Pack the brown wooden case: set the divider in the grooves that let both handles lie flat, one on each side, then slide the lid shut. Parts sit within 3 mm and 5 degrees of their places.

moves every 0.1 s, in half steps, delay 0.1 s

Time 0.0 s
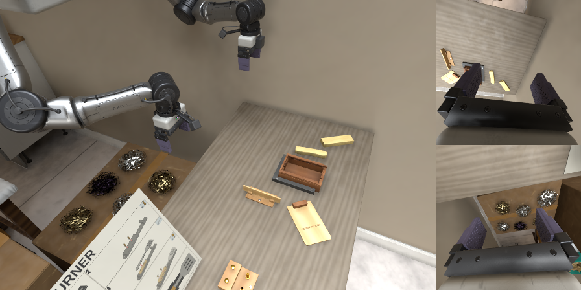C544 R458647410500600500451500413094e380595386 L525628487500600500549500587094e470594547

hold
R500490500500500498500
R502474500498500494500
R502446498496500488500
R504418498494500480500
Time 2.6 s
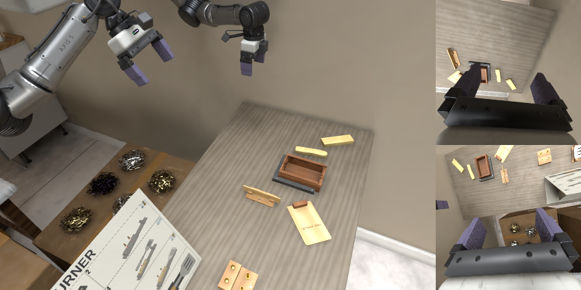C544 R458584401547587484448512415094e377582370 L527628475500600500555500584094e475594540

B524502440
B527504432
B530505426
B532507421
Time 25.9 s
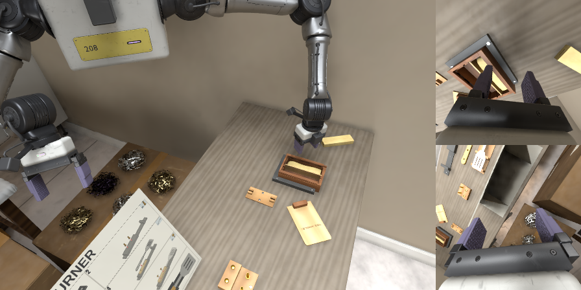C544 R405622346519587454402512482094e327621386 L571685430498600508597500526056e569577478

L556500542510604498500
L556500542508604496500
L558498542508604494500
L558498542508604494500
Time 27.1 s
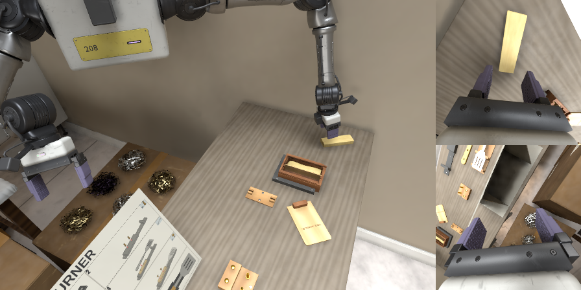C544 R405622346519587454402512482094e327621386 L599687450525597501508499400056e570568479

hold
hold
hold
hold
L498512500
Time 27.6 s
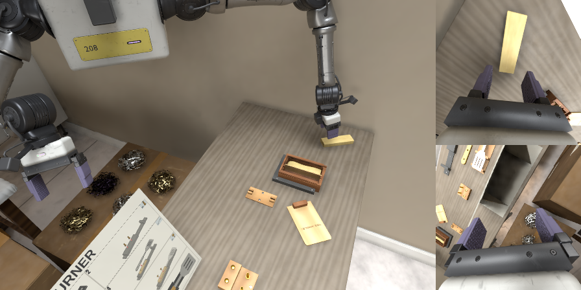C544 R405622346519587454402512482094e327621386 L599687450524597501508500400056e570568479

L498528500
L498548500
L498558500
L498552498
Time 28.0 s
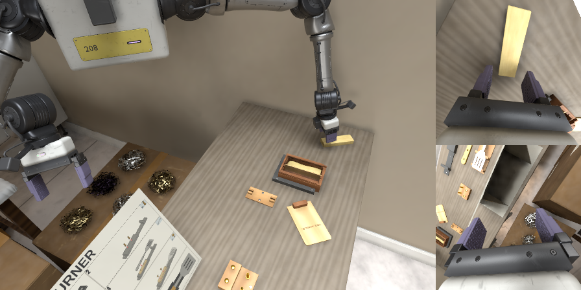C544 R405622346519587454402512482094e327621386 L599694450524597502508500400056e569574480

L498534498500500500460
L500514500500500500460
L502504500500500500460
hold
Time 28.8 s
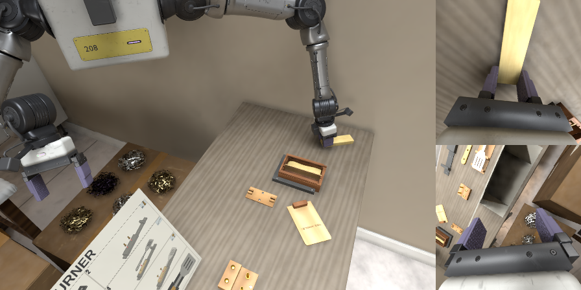C544 R405622346519587454402512482094e327621386 L598701450524597502508500400037e567583482

L500496500
L500482500
L500464500
L500434496500494500500
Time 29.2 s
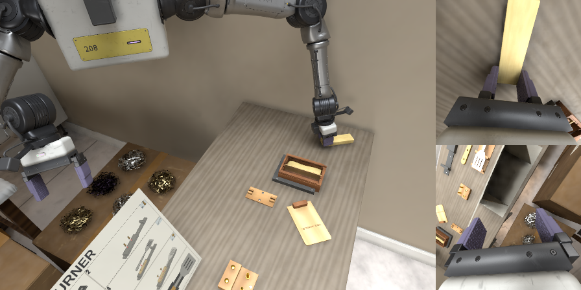C544 R405622346519587454402512482094e327621386 L598697450524597502508500400037e568579481

L496416490500484502500
L486422472500454504500
L472446452498424508500
L460472438496406510500
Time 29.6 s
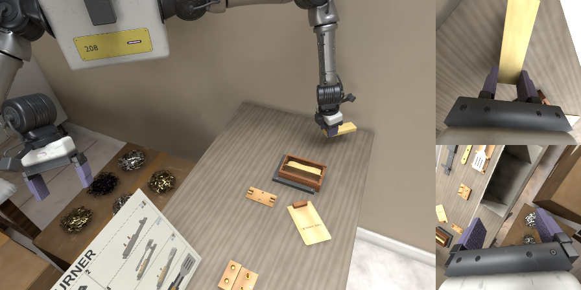C544 R405623346519587454402512482094e327621386 L595682444520598508538499407037e571566477

L460488436496400508500
L462496436494398506500
L462496434492398506500
L460496432490398504500
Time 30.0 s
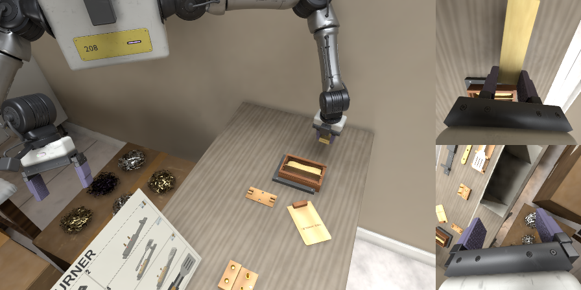C544 R405622346519587454402512482094e327621386 L588681433509599513585500448037e570571477

L462496430490398502500
L464496432490400500500
L464496432490398500500
L464496430490398498500
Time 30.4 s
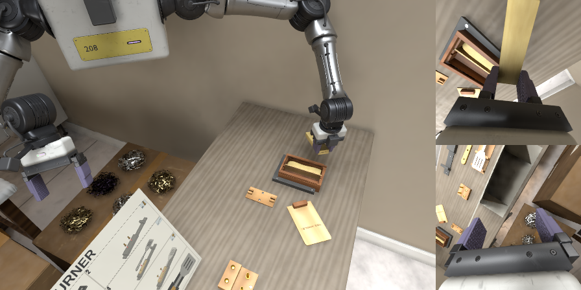C544 R405622346519587454402512482094e327621386 L580679416498600508596500527037e568583476

L466496432492400496500
L470498438494410494500
L474502448494422494500
L482510464496446496500
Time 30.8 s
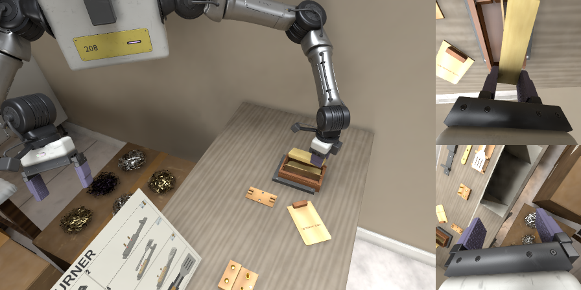C544 R405622346519587454402512482094e327621386 L573679404499600501560500580037e566591473

L490516482498472498500
L496512494500490500500
hold
L502500500500500500500
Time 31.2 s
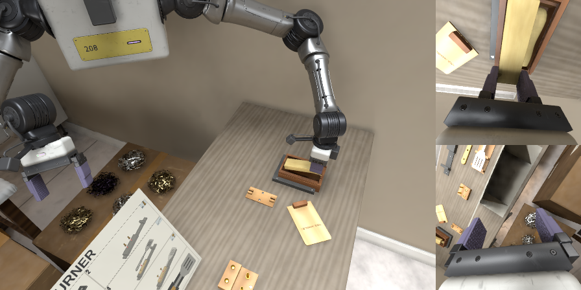C544 R405622346519587454402512482094e327621386 L572681401499600500549500587037e565595472

hold
hold
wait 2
L500508502
L500518502
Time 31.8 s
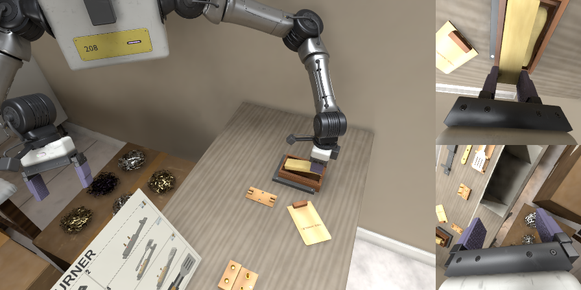C544 R405622346519587454402512482094e327621386 L572681401500600500549500587037e565595472

L498524500
L496526498
L498532498
L498538500
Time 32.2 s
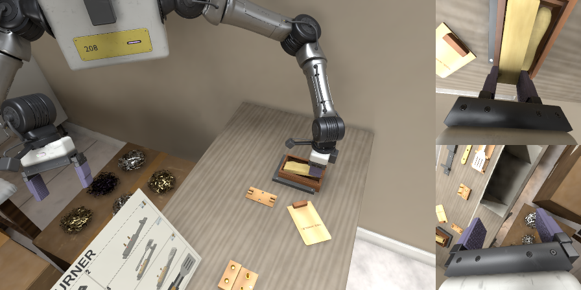C544 R405622346519587454402512482094e327621386 L572687401499600500549500587037e563598471

L496532502
L496520502
L500510500
hold
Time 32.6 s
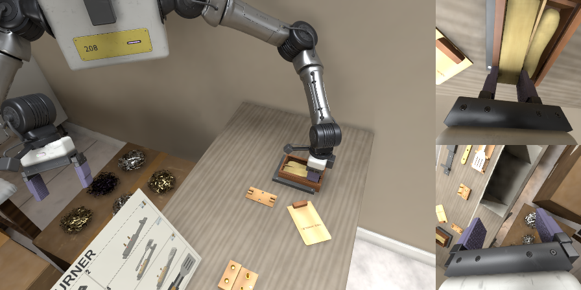C544 R405622346519587454402512482094e327621386 L571692401499600500549500587037e561603470

L500500500
hold
L500500500500500500510
L500500500500500500508
hold
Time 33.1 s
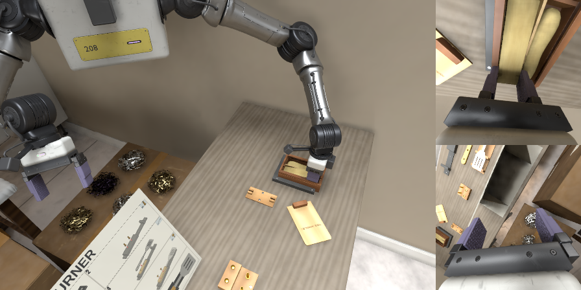C544 R405622346519587454402512482094e327621386 L571693401500600500549500587037e561603470

hold
hold
hold
hold
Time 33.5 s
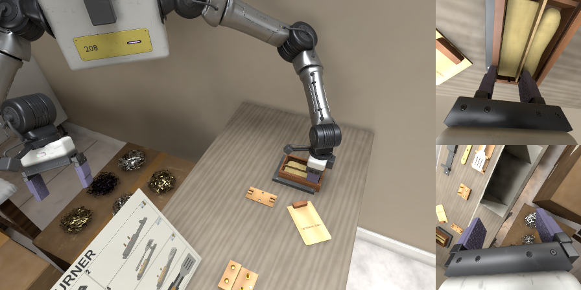C544 R405622346519587454402512482094e327621386 L571693401500600500549500587045e561603470

hold
L500484498
L496468494502506500521
L480462472504530504500
L462470448508556510500
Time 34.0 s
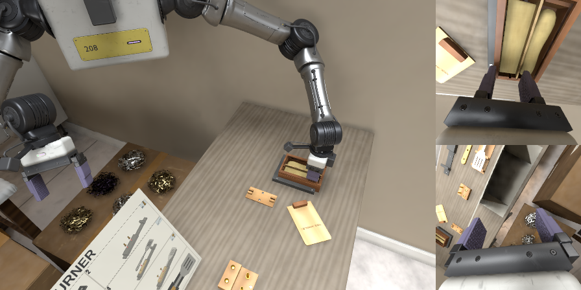C544 R405623346519587454402512482094e327621386 L570688399499600502556499583045e562601469

L444482428514574514500
L440492422518582514500
L446500428516578510500
L456504440514566506500
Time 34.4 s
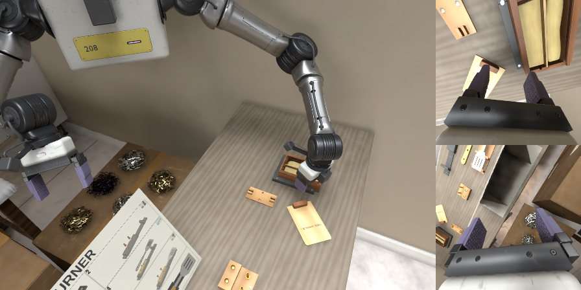C544 R405623346519587454402512482094e327621386 L560685386494599513588499547066e558607458

L472510462510544502500
L484514480506522502500
L496510494502508500500
L500504498
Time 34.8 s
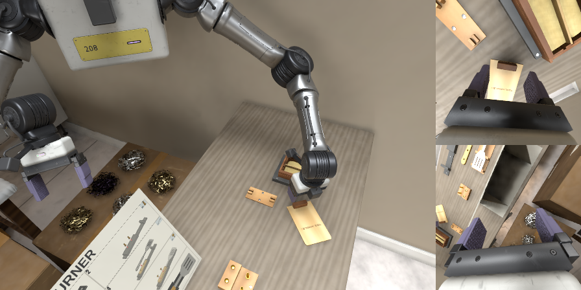C544 R405622346519587454402512482094e327621386 L555687379496598521598500521066e553612446

hold
hold
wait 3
L500514502
L500530502
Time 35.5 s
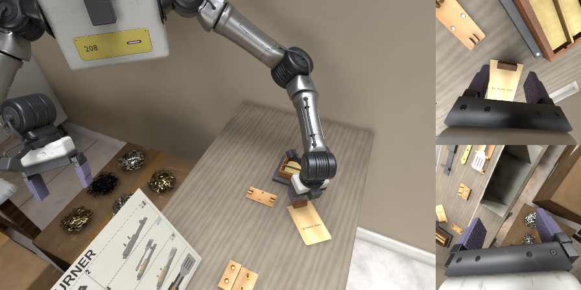C544 R405622346519587454402512482094e327621386 L555688379497598520598499521066e552613445

L498550502500500502500
L498560500
L498552500
L500534500
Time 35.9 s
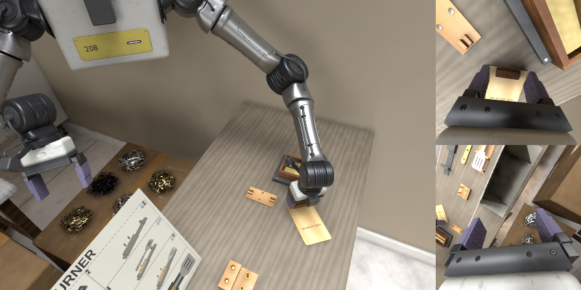C544 R405623346519587454402512482094e327621386 L555698379495598521598500521066e549617443

L502516500
hold
hold
L500500500500500500460
L500500500500500500460
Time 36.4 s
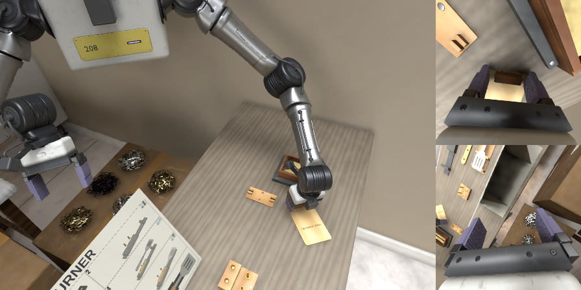C544 R405622346519587454402512482094e327621386 L555701379496598520598500521066e546619441

L500500500500500500460
hold
L500500500500500500460
L500500500500500500460
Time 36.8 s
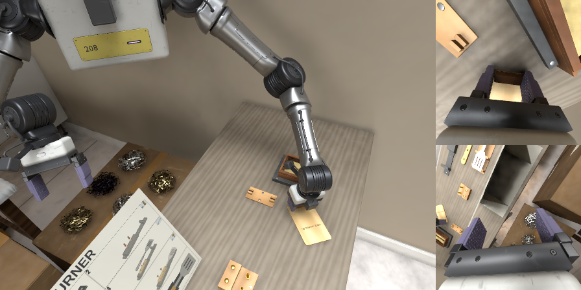C544 R405622346519587454402512482094e327621386 L555701379496598520598500521047e546619441

L500500500500500500490
L500500500500500500490
L500500500500500500490
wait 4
L500482500
L502460500500502500500
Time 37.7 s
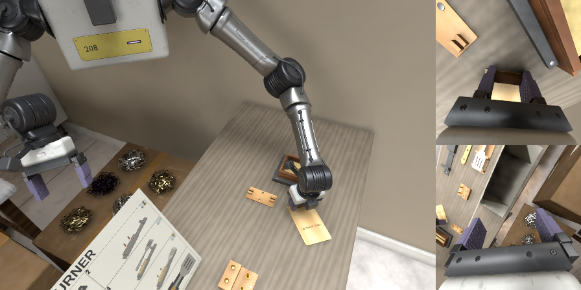C544 R405622346519587454402512482094e327621386 L555701379496598521598500521047e546619441

L512432502500512500500
L526416504500526500500
L552430506502558500500
L576458510502588500500
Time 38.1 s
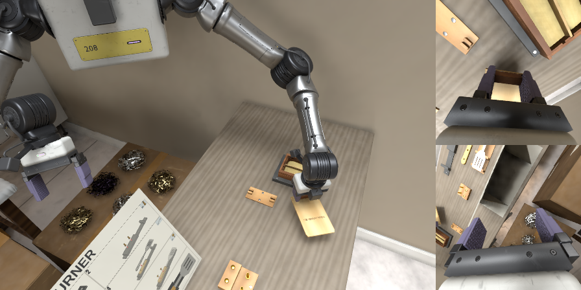C544 R405622346519587454402512482094e327621386 L560686380500598521600500500047e554611446

L588482512502604500500
L590492512502606500500
L590496510502606498500
L590494508500606498500
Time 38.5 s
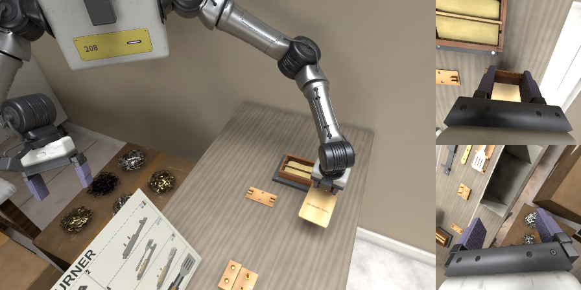C544 R405622346519587454402512482094e327621386 L578683382515597516573500431047e558604448

L590494510500606498500
L588494510500608498500
L584496508500606498500
L582496508500602498500e514474510
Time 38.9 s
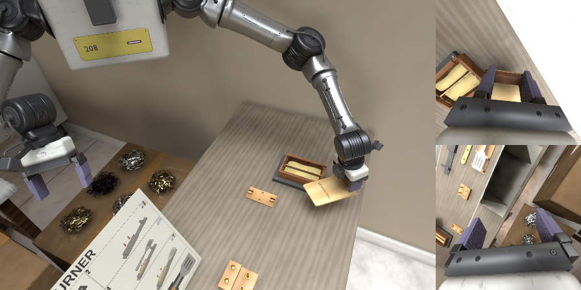C544 R405622346519587454402512482094e327621386 L597682384523597501505500400047e562599452

L572506508500590498500e508484500
L564518506500578498500
L536532504500550500500
L512534500
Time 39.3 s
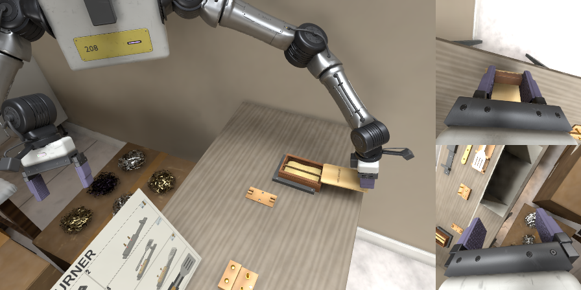C544 R405623346519587454402512482094e327621386 L609684385522597490455500411047e562598451

L500524500500504500500
hold
hold
hold
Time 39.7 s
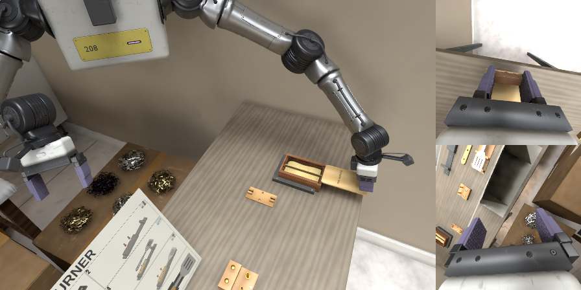C544 R405622346519587454402512482094e327621386 L610688386521597488452500413047e560601449

hold
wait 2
L498510500
L496518500
L496522500
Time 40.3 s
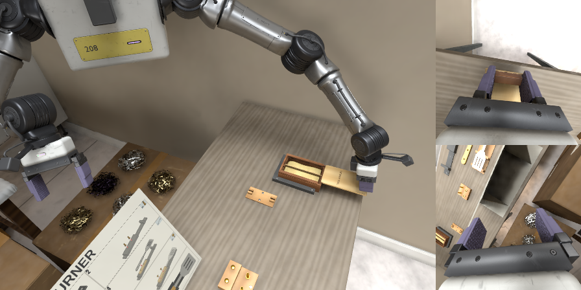C544 R405622346519587454402512482094e327621386 L609690386521597489452500412047e560602448

L496518502
L490510506
L480504512
L464502522
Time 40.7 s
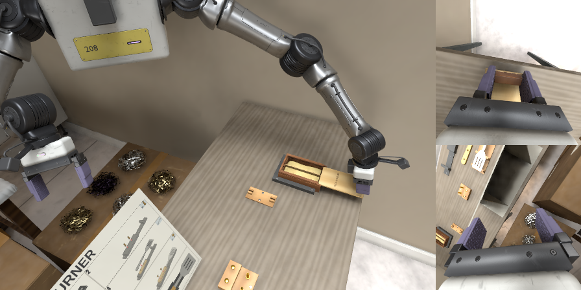C544 R405622346519587454402512482094e327621386 L608692386521597489452500412047e559604448

L450502530500502500500
L436502538
L426502542
L424502544
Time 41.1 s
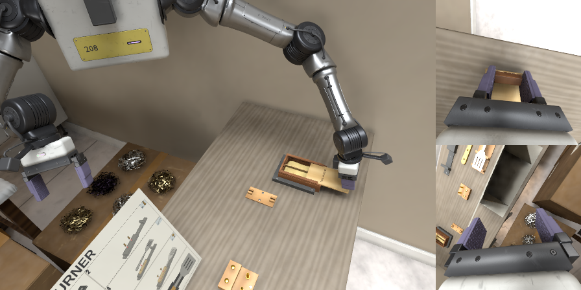C544 R405622346519587454402512482094e327621386 L596692393521597489451500413047e563599457

L426502542500500502500
L440502534
L454502526
L470500516
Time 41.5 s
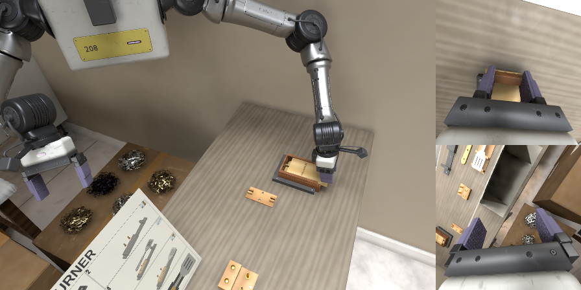C544 R405623346519587454402512482094e327621386 L582693401520597489451500413047e566593466

L478500512
hold
hold
L496502502
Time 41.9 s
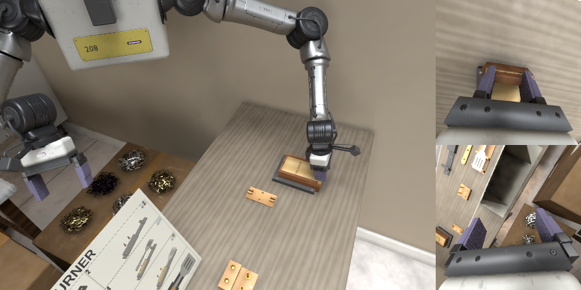C544 R405622346519587454402512482094e327621386 L579693402520597488451500413047e566592467

hold
L496502502502500500510
L496502502502500500508
hold
hold
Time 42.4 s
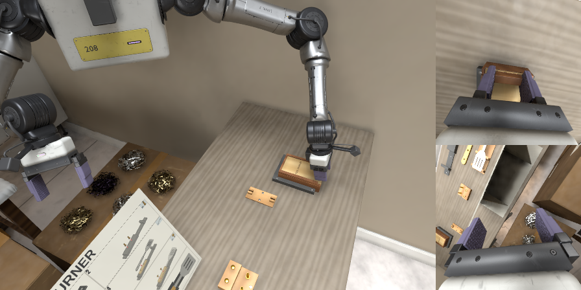C544 R405622346519587454402512482094e327621386 L579693402521597489451500413047e566592467

hold
hold
L502496498
L502486500
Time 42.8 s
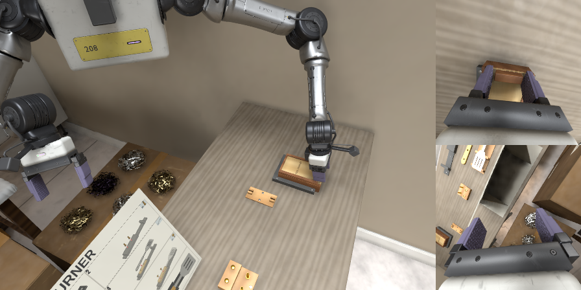C544 R405622346519587454402512482094e327621386 L579693403520597489451500413055e566592467

L500472500500500500539
L496446502
L490426504
L486420510
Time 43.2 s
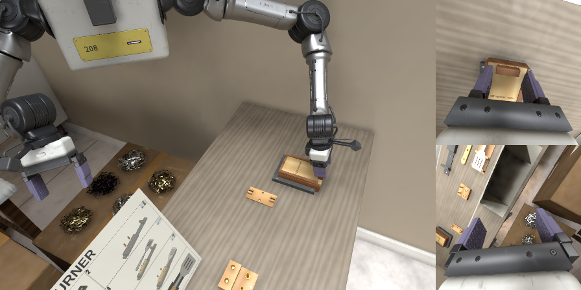C544 R405622346519587454402512482094e327621386 L578682403521597489451500413064e568584470

L482428512
L484448510
L488466506
L494486502
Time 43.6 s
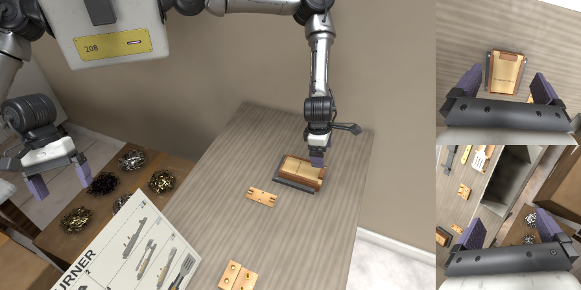C544 R405623346519587454402512482094e327621386 L575672405521597489451500413094e570575473

hold
L500500500
hold
hold
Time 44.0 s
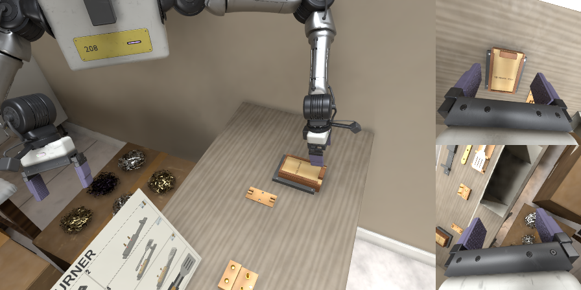C544 R405622346519587454402512482094e327621386 L574670405520597489451500413094e570574473

hold
hold
hold
hold
